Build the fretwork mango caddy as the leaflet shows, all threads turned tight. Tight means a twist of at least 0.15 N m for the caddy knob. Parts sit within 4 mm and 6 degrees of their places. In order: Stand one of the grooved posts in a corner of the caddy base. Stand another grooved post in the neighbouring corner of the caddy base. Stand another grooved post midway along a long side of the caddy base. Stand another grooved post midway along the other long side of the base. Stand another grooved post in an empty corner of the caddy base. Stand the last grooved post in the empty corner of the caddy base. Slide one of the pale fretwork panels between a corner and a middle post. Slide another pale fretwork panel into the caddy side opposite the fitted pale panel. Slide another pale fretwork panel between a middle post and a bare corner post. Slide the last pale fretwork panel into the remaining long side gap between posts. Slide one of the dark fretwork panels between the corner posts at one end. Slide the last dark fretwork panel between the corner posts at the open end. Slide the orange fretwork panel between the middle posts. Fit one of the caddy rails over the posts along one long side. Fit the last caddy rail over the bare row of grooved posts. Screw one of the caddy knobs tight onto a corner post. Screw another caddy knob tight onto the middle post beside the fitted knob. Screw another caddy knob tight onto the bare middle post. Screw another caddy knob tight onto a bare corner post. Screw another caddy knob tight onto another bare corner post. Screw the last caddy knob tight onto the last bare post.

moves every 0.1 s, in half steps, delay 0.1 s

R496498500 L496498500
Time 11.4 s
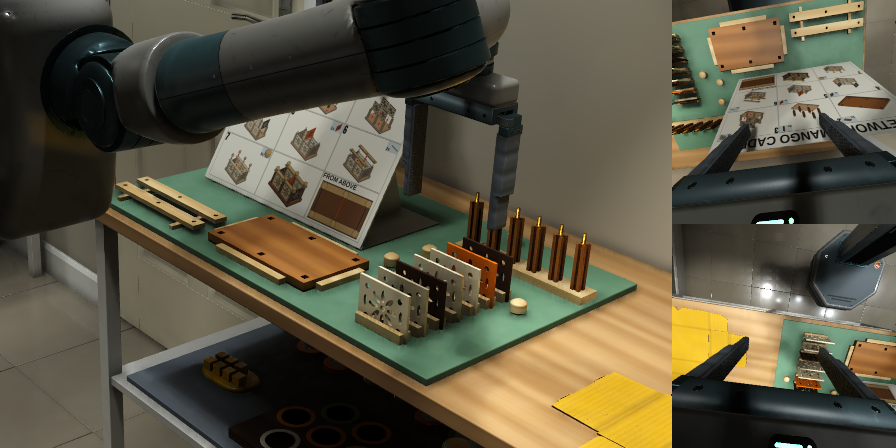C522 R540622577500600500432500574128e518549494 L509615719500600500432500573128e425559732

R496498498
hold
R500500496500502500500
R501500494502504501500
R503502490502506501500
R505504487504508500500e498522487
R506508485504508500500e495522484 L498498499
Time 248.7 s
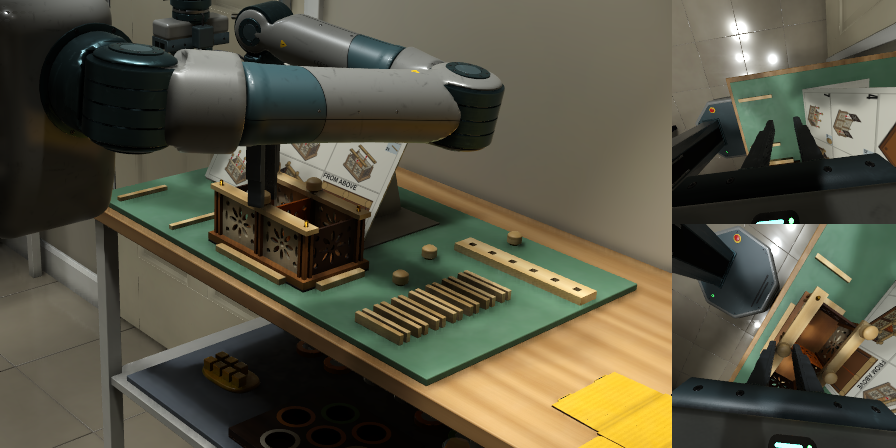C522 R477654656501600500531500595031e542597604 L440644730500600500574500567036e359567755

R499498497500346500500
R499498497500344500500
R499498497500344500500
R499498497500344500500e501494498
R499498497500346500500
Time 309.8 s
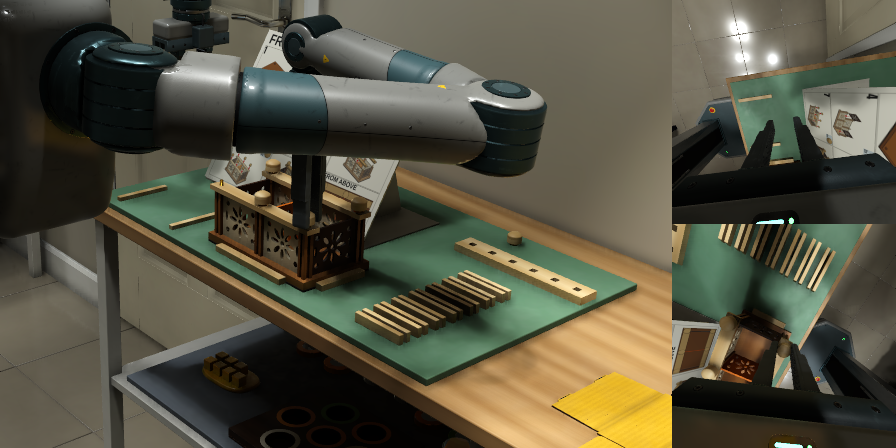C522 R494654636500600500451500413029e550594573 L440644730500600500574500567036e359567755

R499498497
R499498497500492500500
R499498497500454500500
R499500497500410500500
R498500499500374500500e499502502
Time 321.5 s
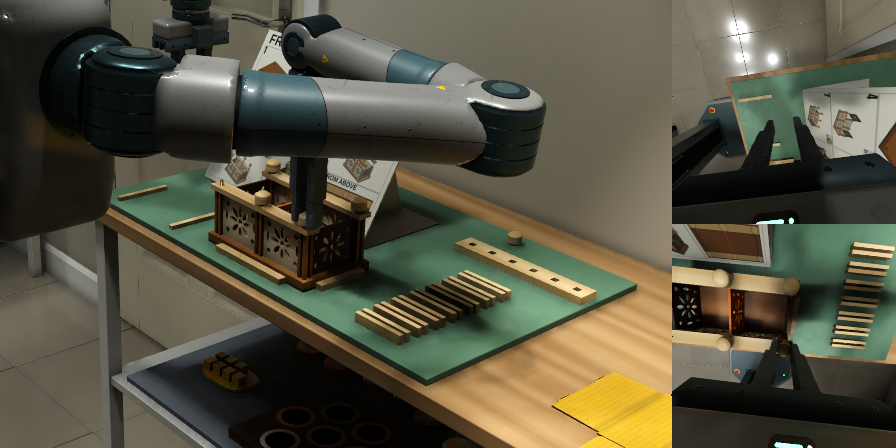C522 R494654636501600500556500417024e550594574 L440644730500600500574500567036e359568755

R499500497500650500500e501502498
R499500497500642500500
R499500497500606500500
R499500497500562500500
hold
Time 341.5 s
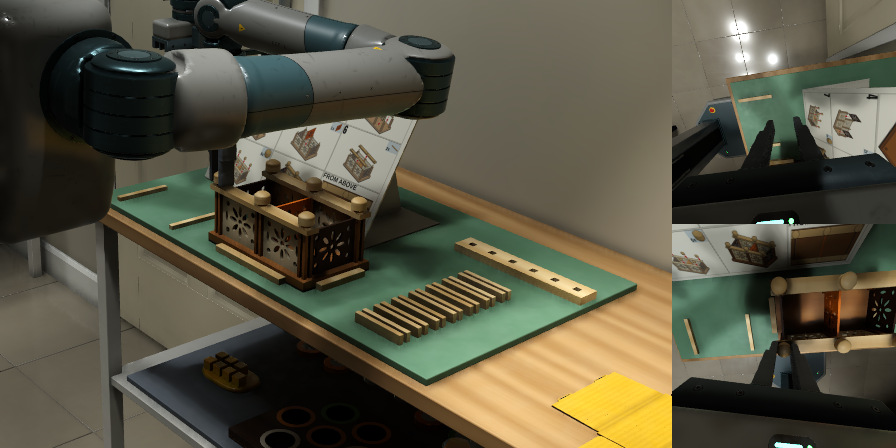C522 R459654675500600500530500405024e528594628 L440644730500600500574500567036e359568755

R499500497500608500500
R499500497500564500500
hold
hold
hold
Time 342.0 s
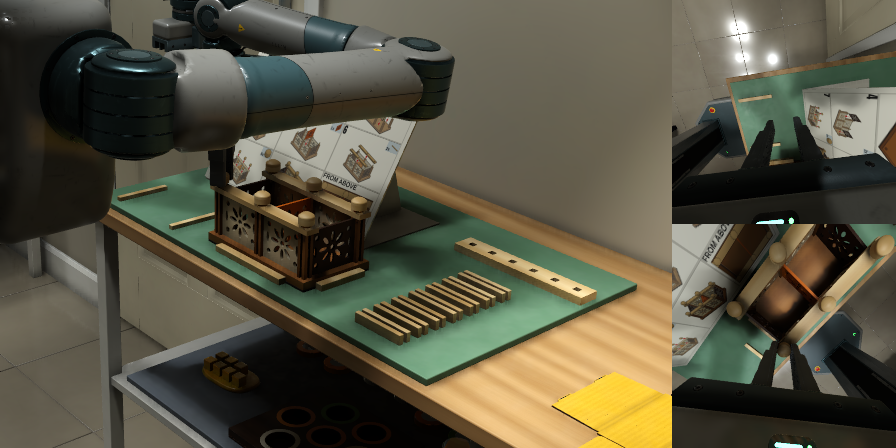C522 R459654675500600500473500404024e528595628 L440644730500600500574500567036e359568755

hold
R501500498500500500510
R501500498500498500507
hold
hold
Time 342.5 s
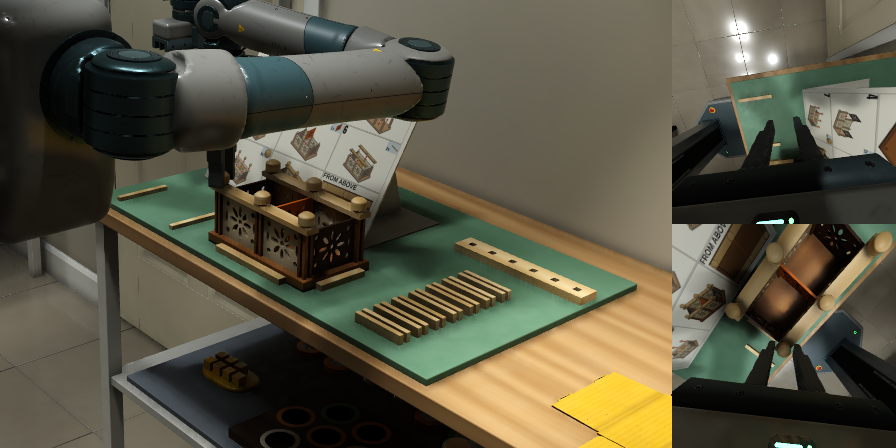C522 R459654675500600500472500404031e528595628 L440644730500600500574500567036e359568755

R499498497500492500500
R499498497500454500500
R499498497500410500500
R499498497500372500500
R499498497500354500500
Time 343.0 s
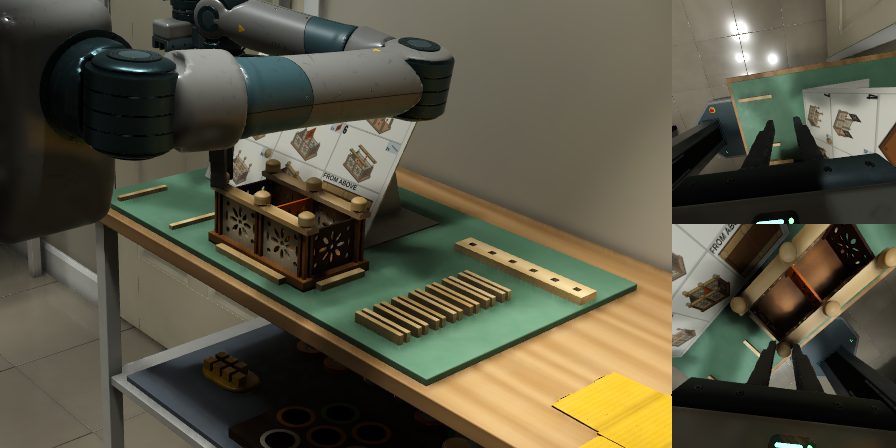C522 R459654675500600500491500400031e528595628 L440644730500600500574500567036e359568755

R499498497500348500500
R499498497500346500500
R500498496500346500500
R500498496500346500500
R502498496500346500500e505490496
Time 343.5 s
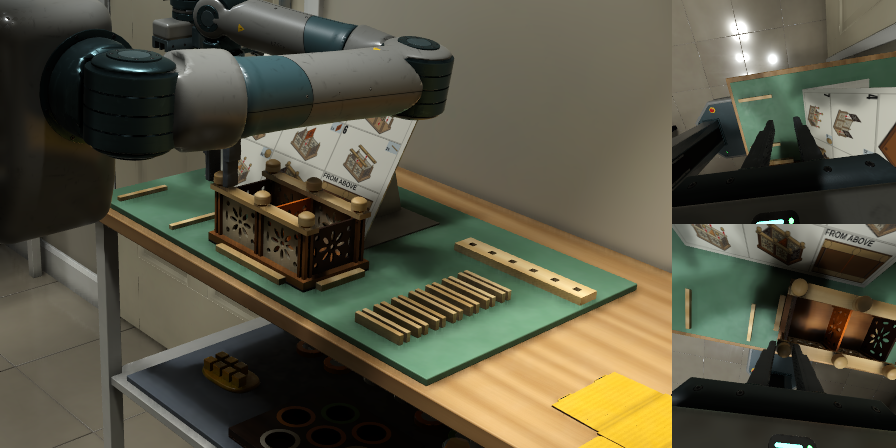C522 R459654675501600500579499439031e528594628 L440644730500600500574500567036e359568755

R501498498500344500500
R501498498500344500500
R499498497500344500500
R499498497500346500500
R499498497500346500500
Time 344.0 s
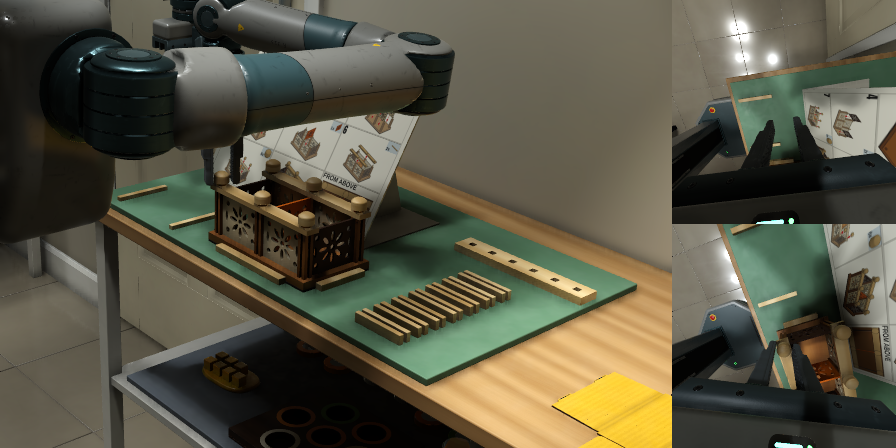C522 R459654675501600500592499538031e528593628 L440644730500600500574500567036e359568755

R499498497500346500500
R499498497500344500500
R499498497500344500500
R499498497500344500500
R501498498500344500500
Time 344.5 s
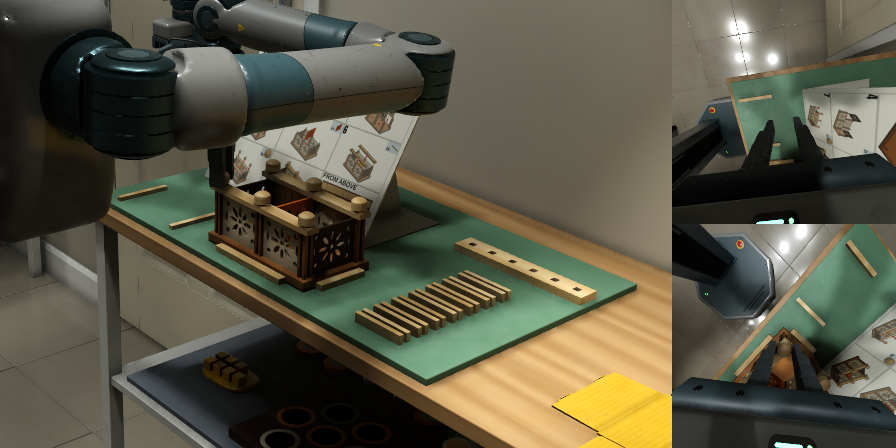C522 R459654675501600500513500599031e528593628 L440644730500600500574500567036e359568755

R501498498498346499500
R501498498498346499500
R499498497500346500500
R499498497500344500500e501494498
R500498496500344500500
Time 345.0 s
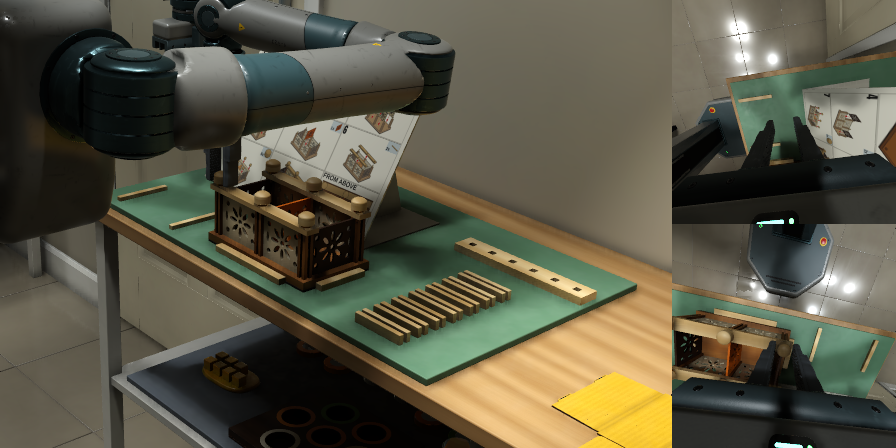C522 R459654676500600500421500561031e528593628 L440644730500600500574500567036e359568755

R500498496500344500500
R499500497500346500500
R499498497500346500500
R499498497501352498500
R499498497501390498500
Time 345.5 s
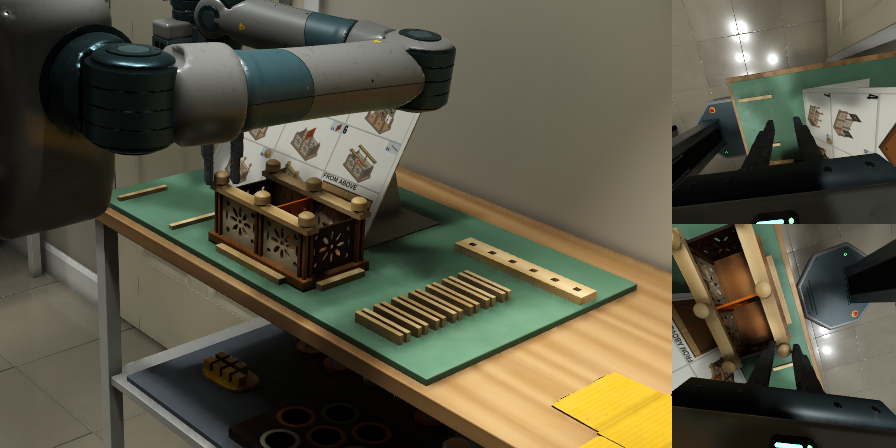C522 R459654675500600500412500453031e528591627 L440644730500600500574500567036e359567755

hold
hold
R501498498500490500469
hold
hold
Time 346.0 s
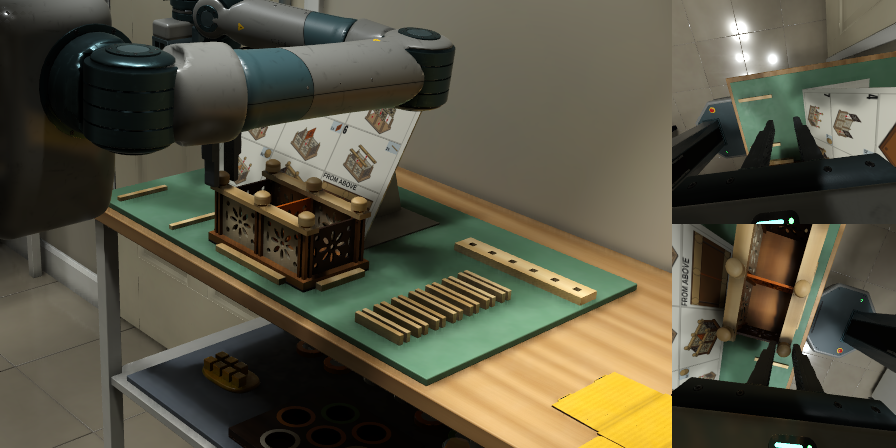C522 R459654675501600500435501424029e528591628 L440644730500600500574500567036e359567755

hold
R499498497500508500500
R499498497500548500500
R499498497502592501500
R499498497502628501500
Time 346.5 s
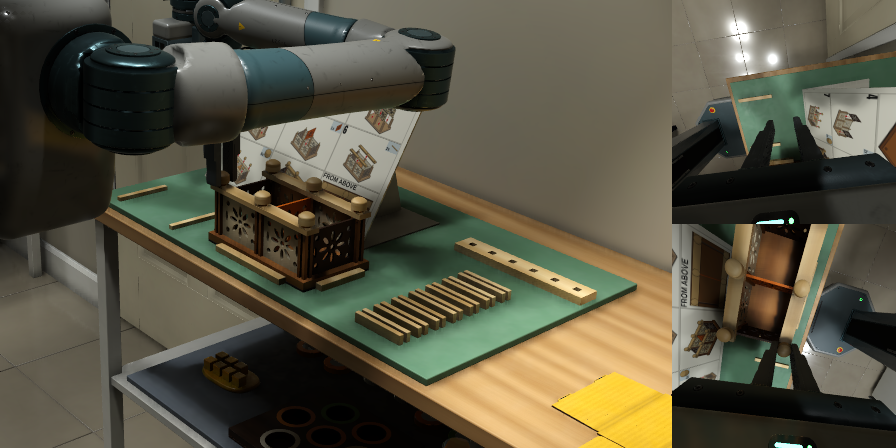C522 R459654675500600500431500427024e528591628 L440644730500600500574500567036e359567755

R499498497502646501500
R499498497500652500500
R499498497500654500500
R499498497500654500500e504500497
R501498498502656501500
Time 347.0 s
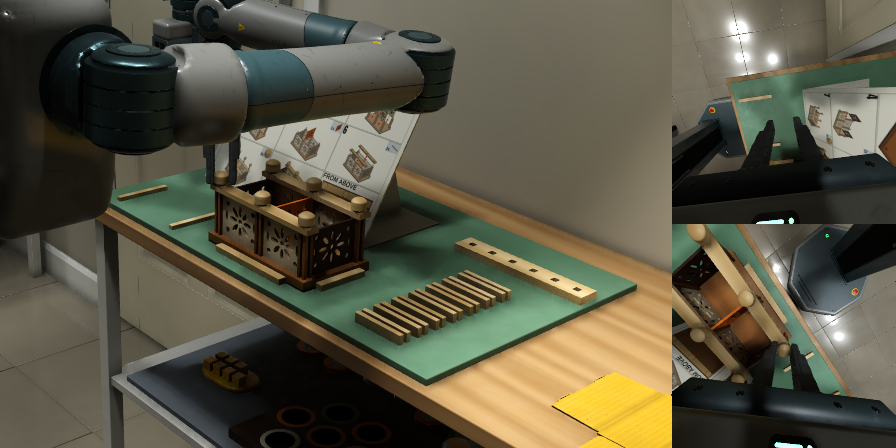C522 R459654675501600500402501522024e528592628 L440644730500600500574500567036e359567755

R501498498502656501500
R501498498502656501500
R499498497500654500500
R499498497500654500500
R499498497500656500500
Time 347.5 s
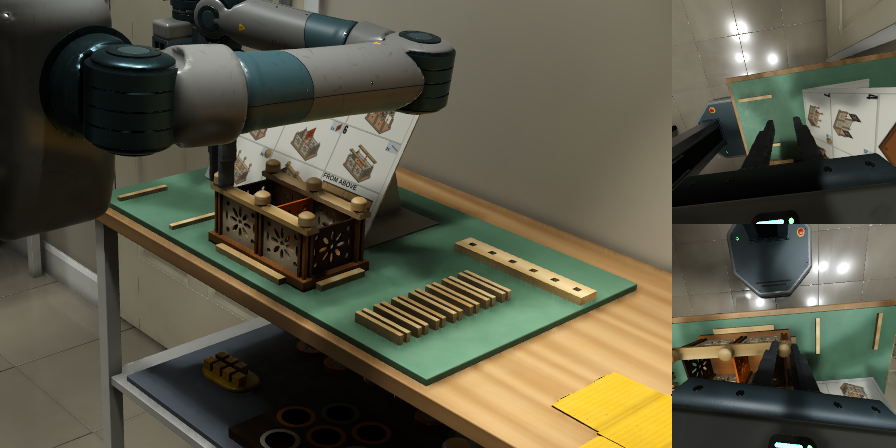C522 R459654675500600500470500595024e528593628 L440644730500600500574500567036e359567755

R499498497500656500500
R499498497502656501500
R499498497503654499500
R499498497501654498500
R499498497500656500500e504500497
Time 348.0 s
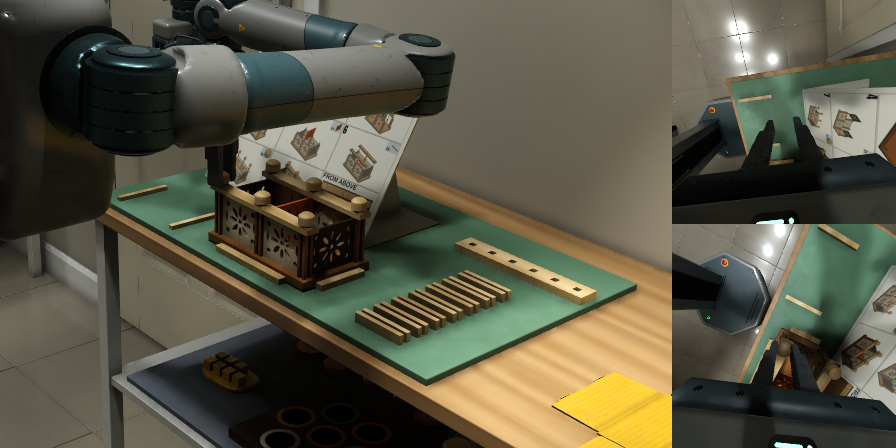C522 R459654675500600500559500580024e528593628 L440644730500600500574500567036e359567755

R501500498500656500500
R502500496502656501500
R502500496502656501500
R500500496501656498500
R499500497500654500500
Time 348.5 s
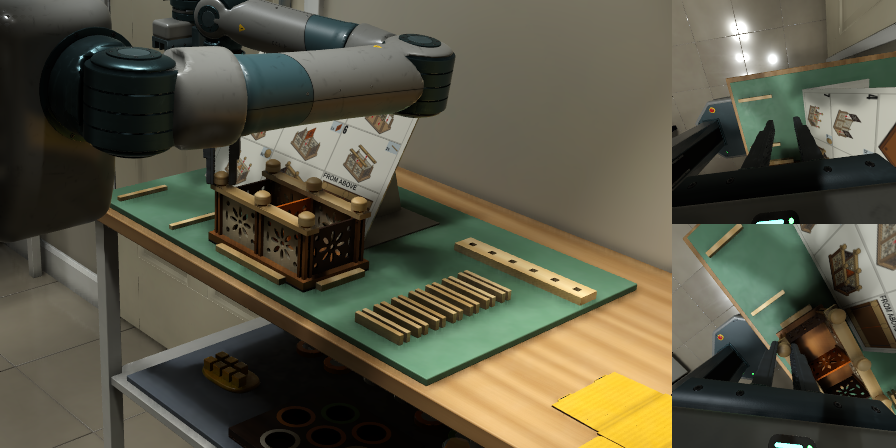C522 R459654675500600500599500489024e528594627 L440644730500600500574500567036e359568755

R499500497500654500500
R499500497500654500500
R499500497500656500500
R499500497500656500500
R501500498500648500500
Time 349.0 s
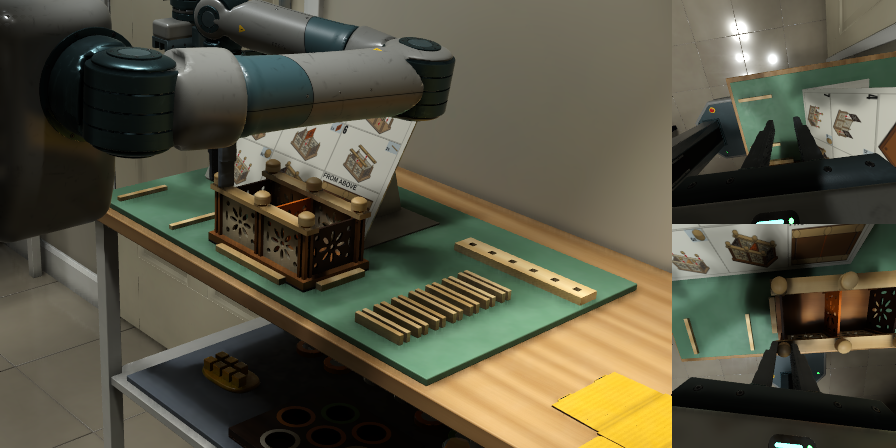C522 R459654675500600500540500408024e528595627 L440644730500600500574500567036e359568755

R501500498500608500500
R499500497500564500500
hold
hold
hold
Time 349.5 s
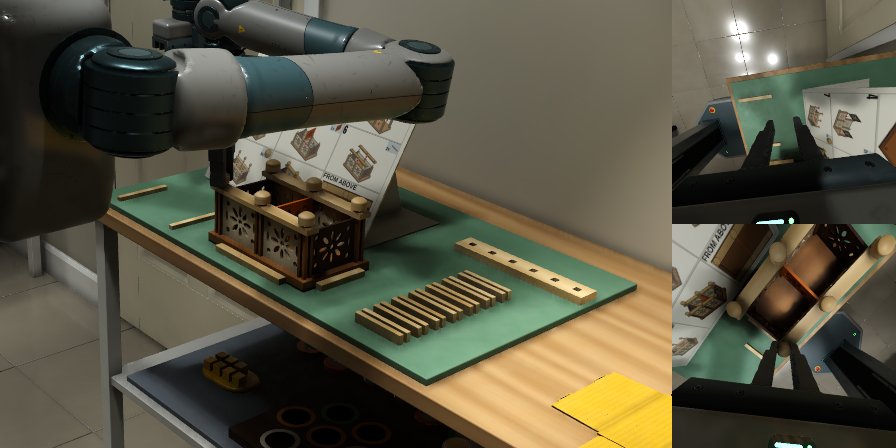C522 R459654675500600500474500404024e528596628 L440644730500600500574500567036e359568755

hold
R501498498500498500510
R501498498500498500507
hold
R500498496
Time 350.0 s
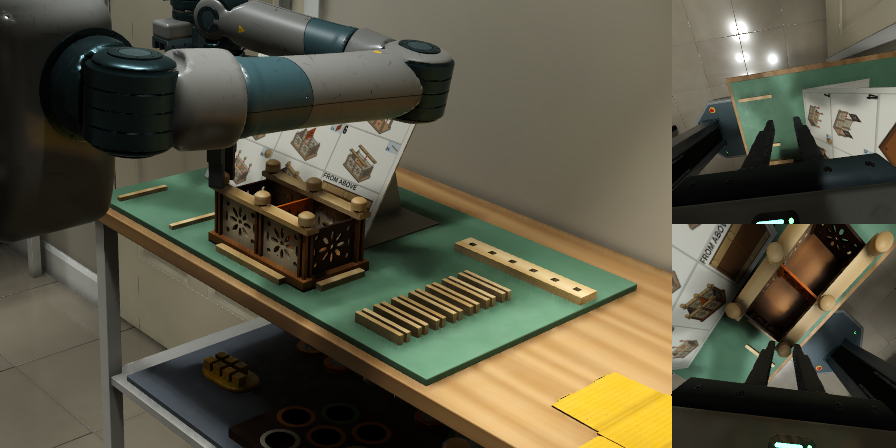C522 R459654676500600500472500404034e528596628 L440644730500600500574500567036e359568755

R500498496500494500500
R500498496500460500500
R499498497500420500500
R499498497500388500500
R499498497500374500500
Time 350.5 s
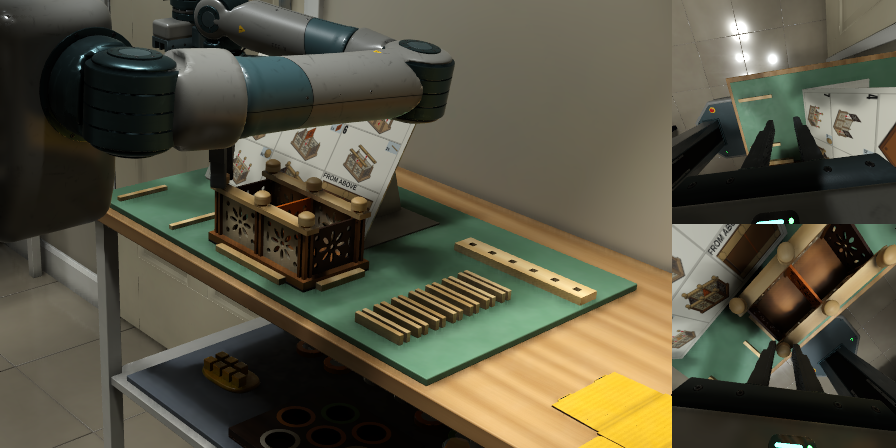C522 R459654675500600500489500401031e528596628 L440644730500600500574500567036e359568755

R499498497500368500500
R499496497500366500500
R499496497500366500500
R501498498500366500500
R501498498500366500500e504490497
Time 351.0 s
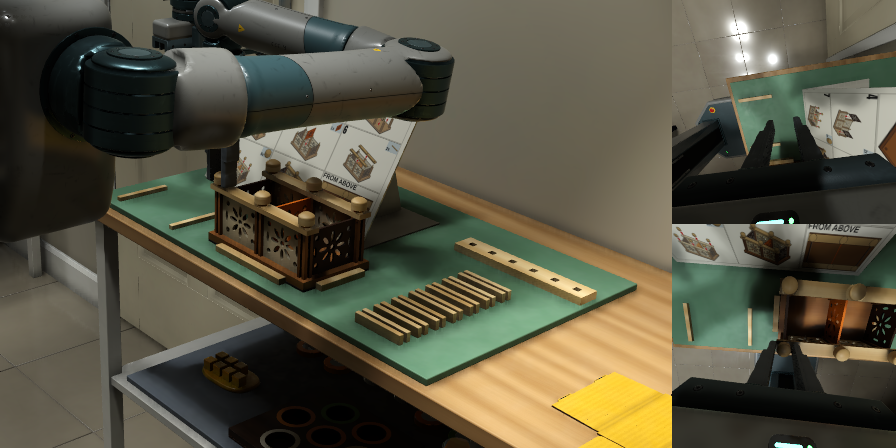C522 R459654675500600500569499428031e528595628 L440644730500600500574500567036e359568755

R501498498502366501500
R499498497502366501500
R499498497500364500500
R499498497500364500500
R499498497500372500500
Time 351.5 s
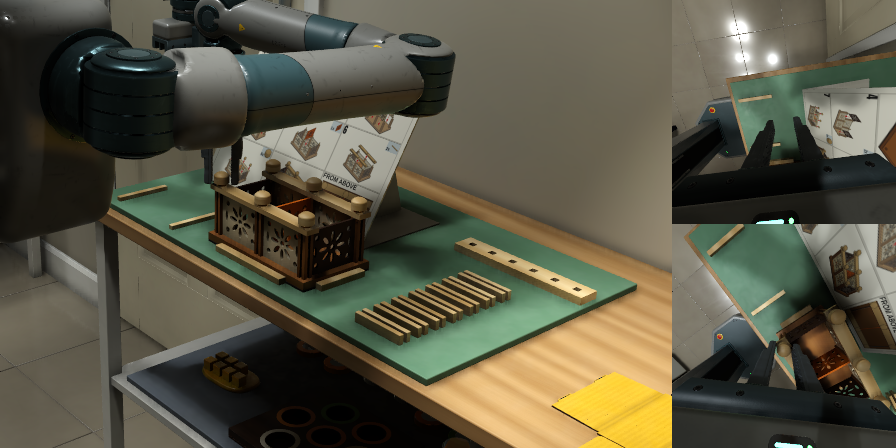C522 R459654675500600500598500519031e528593628 L440644730500600500574500567036e359568755

R499498497500406500500
hold
R499498497500476500500
R499498497500492500469
hold
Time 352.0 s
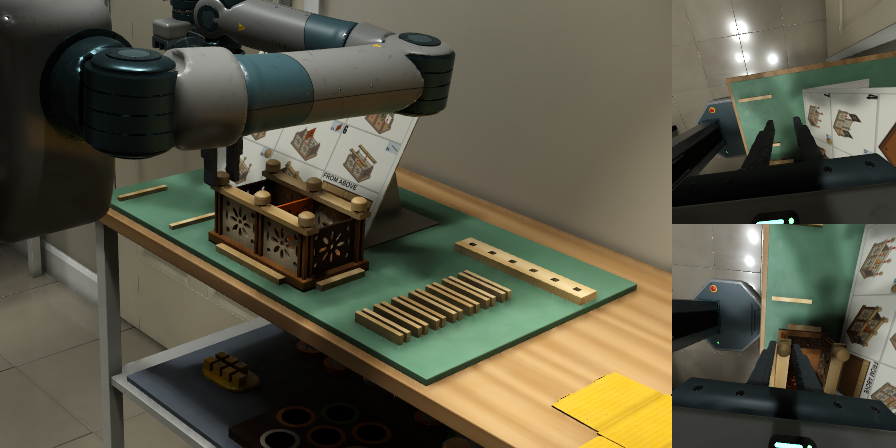C522 R459654675500600500577500564031e528593628 L440644730500600500574500567036e359568755

hold
hold
R501498498500498500500
R502498496500482500500
R502498496500468500500
R500502496500470500500
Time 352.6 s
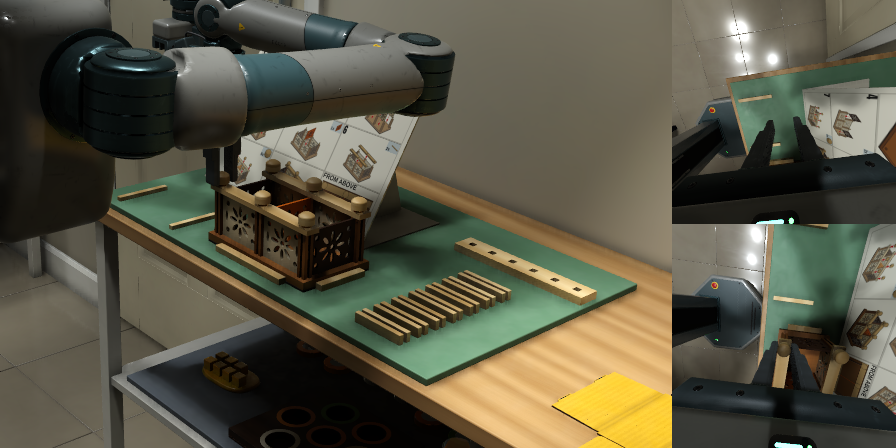C522 R459654675500600500574500568024e528593628 L440644730500600500574500567036e359568755

R499504497501482498500
R499506497501506498500
R499506497500530500500
R501506498500564500500
R501506498500592500500
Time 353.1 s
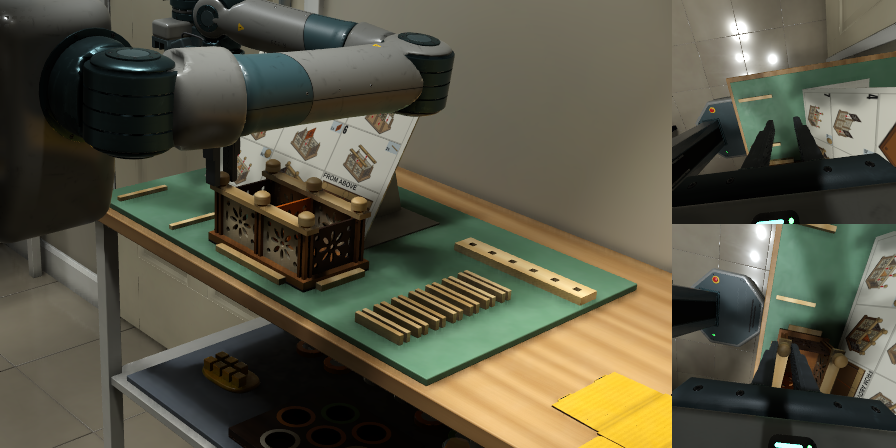C522 R459654675501600500572500569024e528593628 L440644730500600500574500567036e359568755

R501506498502610501500
R499506497502620501500
R499506497500624500500
R499506497500624500500
R499506497500624500500
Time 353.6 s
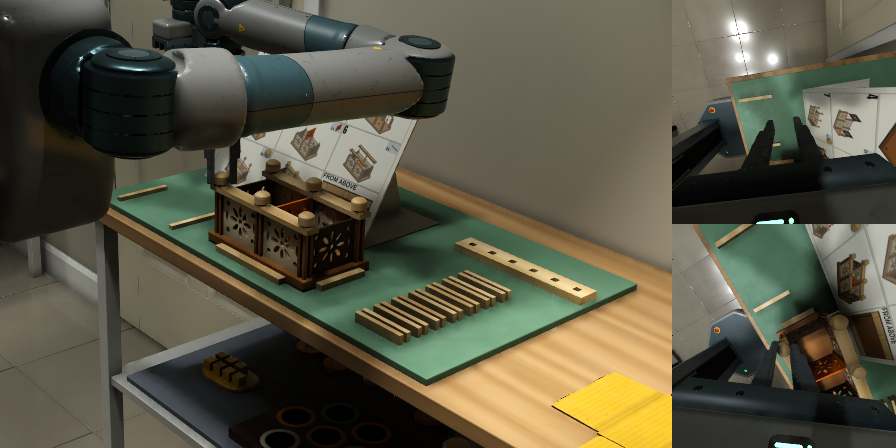C522 R459654675500600500600500503024e528594627 L440644730500600500574500567036e359568755

R499506497500626500500
R500504496500632500500
R499504497500640500500
R499502497500644500500
R499502497500648500500
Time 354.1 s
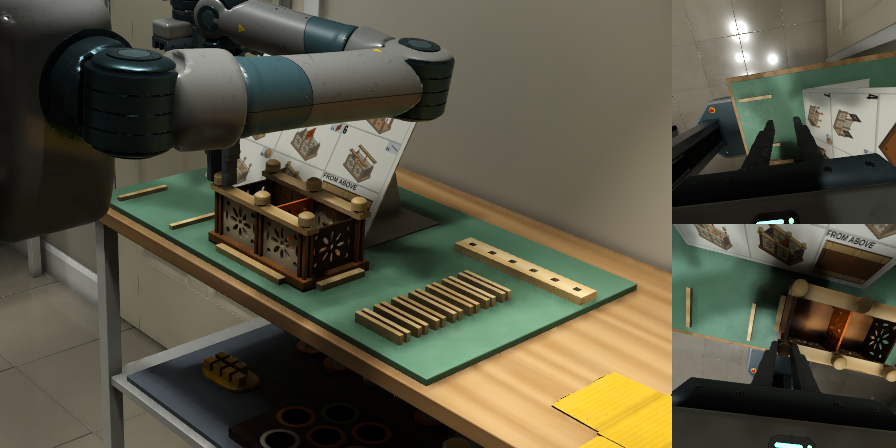C522 R459654675500600500567500426024e528595628 L440644730500600500574500567036e359568755

R499500497502650501500
R499500497502644501500
R499498497500606500500
R499498497500562500500
hold
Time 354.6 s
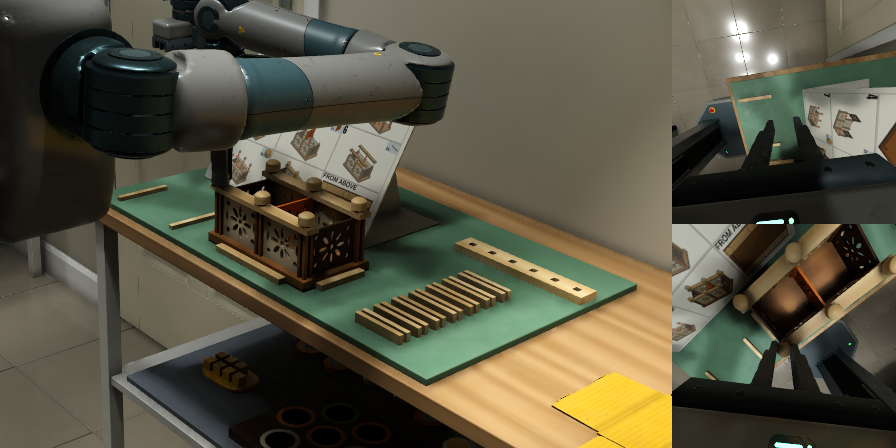C522 R459654675500600500485500401024e528596628 L440644730500600500574500567036e359568755

hold
hold
hold
R500498496500500500512
hold
hold
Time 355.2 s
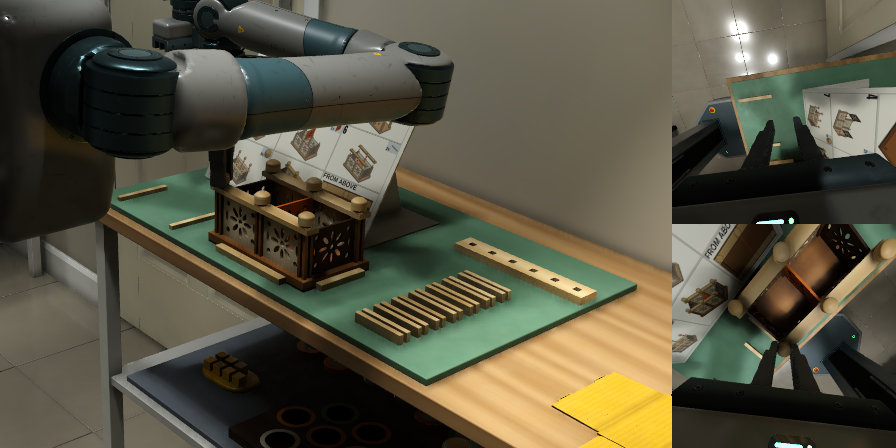C522 R459654675500600500478500402029e528596628 L440644730500600500574500567036e359568755

hold
R501494498
R502476496
R508454493500500500507
R528436476e526434473
R554430458500500500511e545416440
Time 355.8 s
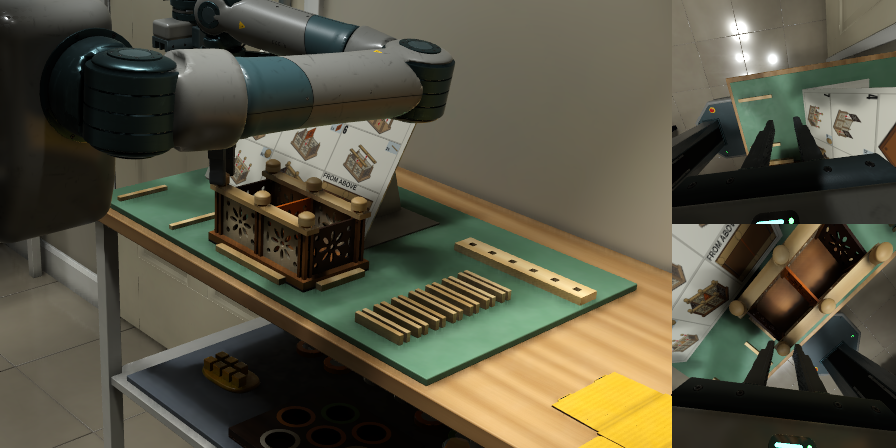C522 R459651675500600500478500402038e528595628 L440644730500600500574500567036e359568755

R579436440e561422410
R597448427500500500505
R608462419
R614472417500500500506
R614480416500494500500
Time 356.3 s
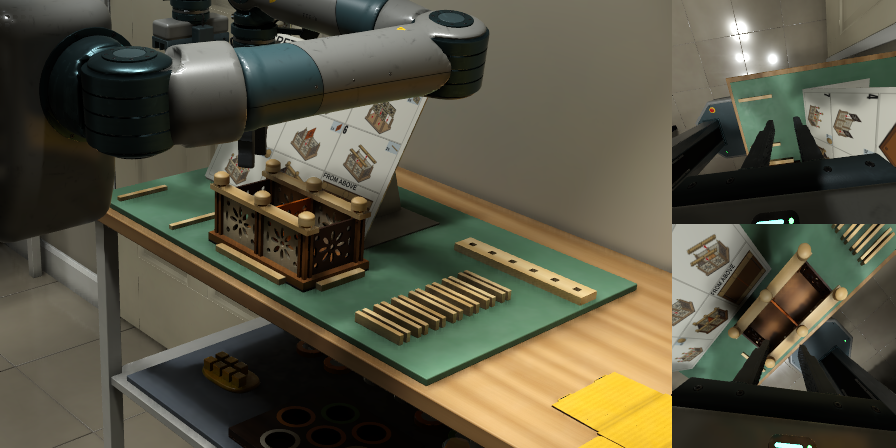C522 R474640665500600500478500402054e539582611 L440644730500600500574500567036e359568755

R615486414500488500500
R615492414498476499500
R616494412498466499500
R615498414498458499500
R615500414500454500500
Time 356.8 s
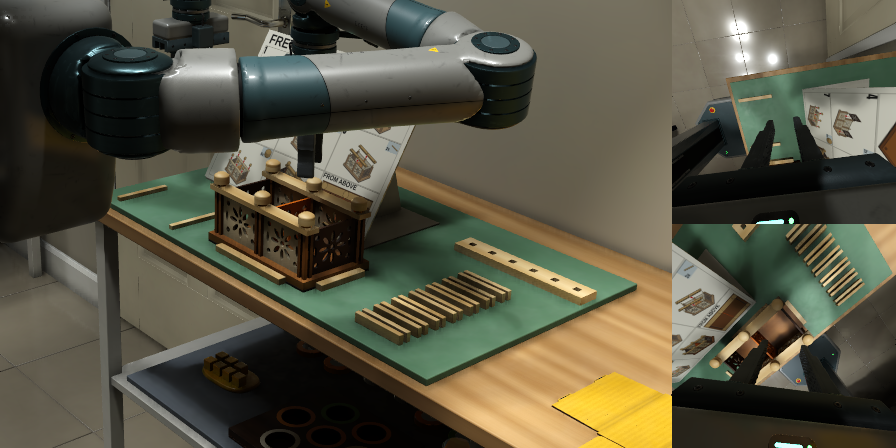C522 R497637649500600500488500401060e549583583 L440644730500600500574500567036e359568755

R615504414501452498500
R617506415501452498500e502516363
R617508415499452497500e496510367
R615510414499452497500
R614512416499452497500
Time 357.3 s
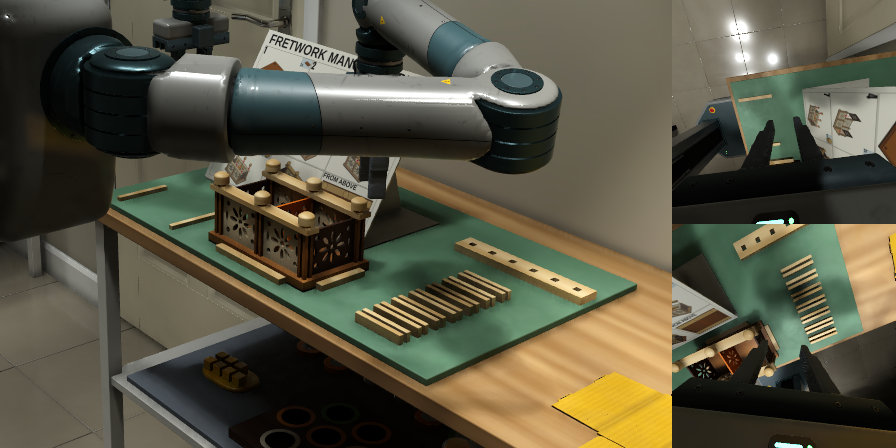C522 R520638632500600501520501402060e551587554 L440644729500600500574500567036e359567755

R614514416499452497500
R611516418498450499500
R604520423500450500500
R585520436500452500500
R565522450501454498500
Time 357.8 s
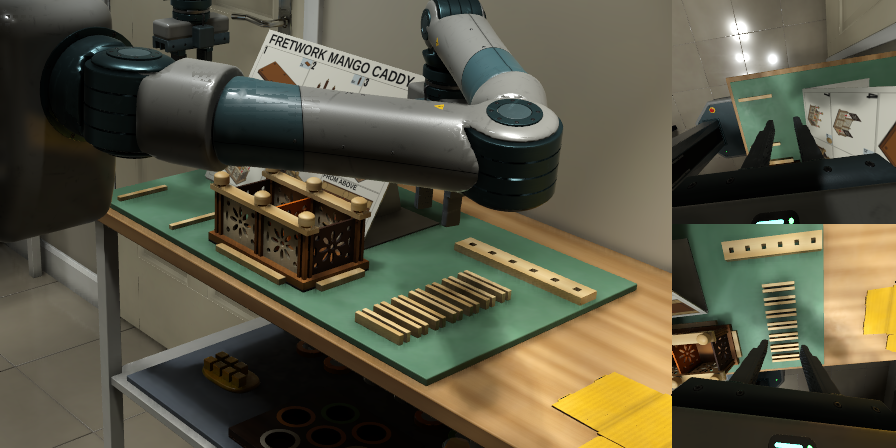C522 R542641616500600500550500414060e547589532 L440644729500600500574500567036e359568755

R539514469499466497500
hold
hold
hold
hold
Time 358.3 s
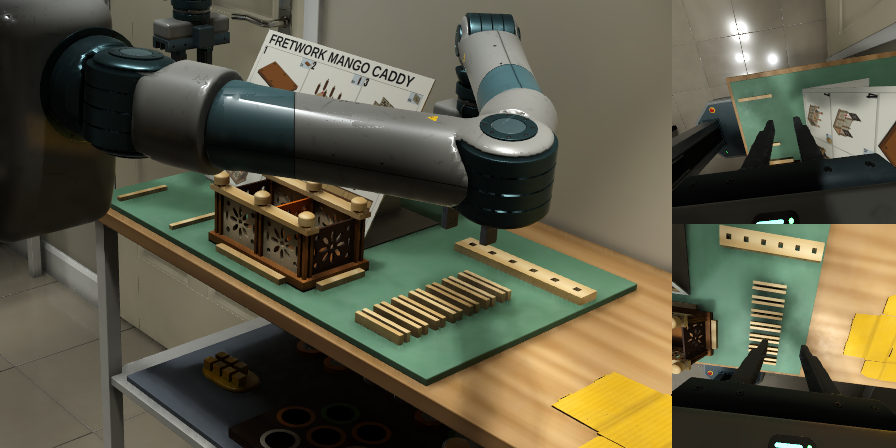C522 R550644610500600500567500426060e545590526 L440644729500600500574500567036e359568755

hold
hold
hold
R497498501
hold
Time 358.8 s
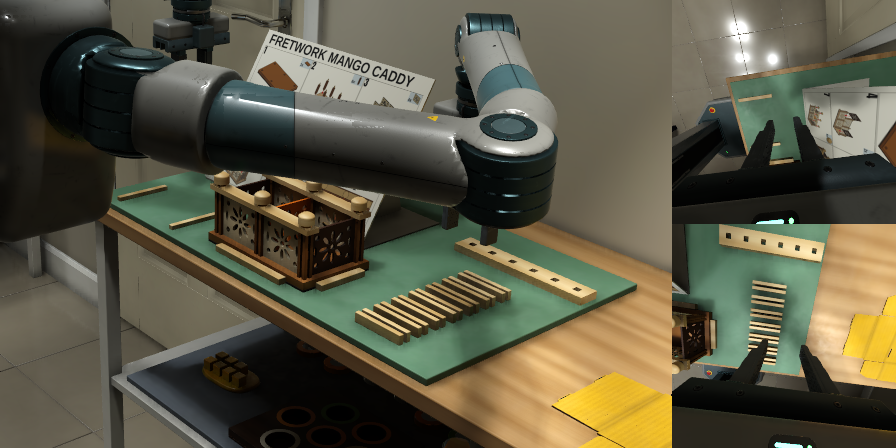C522 R550644610500600500568500426060e545590526 L440644729500600500574500567036e359568755

R497498501
hold
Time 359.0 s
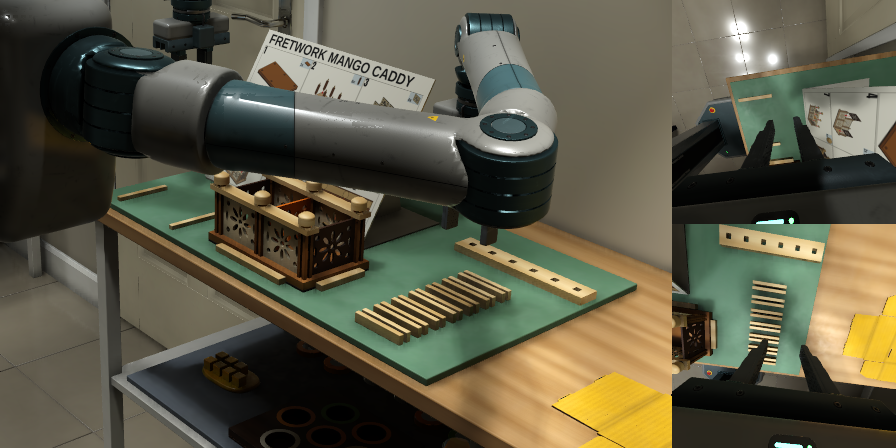C522 R550644610500600500568500426060e545590526 L440644729500600500574500567036e359568755

hold
hold
hold
hold
hold
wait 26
done
